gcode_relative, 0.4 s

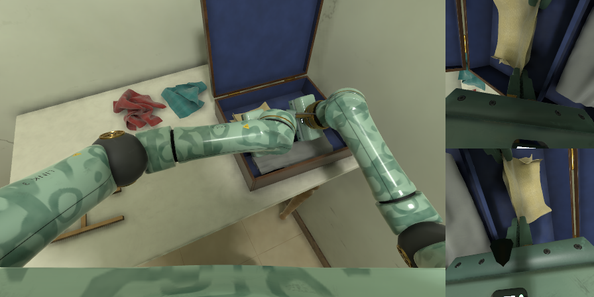R 540 -178 55, 45 40 -80, 77 27 57, 3. L 503 -72 53, 57 15 -81, -77 -27 -59, 3. Base. Head 0 58. Camera 133 0 566, 53 0 -85, 0 -100 0

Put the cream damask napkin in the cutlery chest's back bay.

T1 G91 G1 X-4.4 Y-1.9 Z-5.8 A0.0 B0.5 C0.0 S3.7
T2 G91 G1 X-4.3 Y-2.6 Z-5.9 A0.0 B0.6 C0.0 S3.9
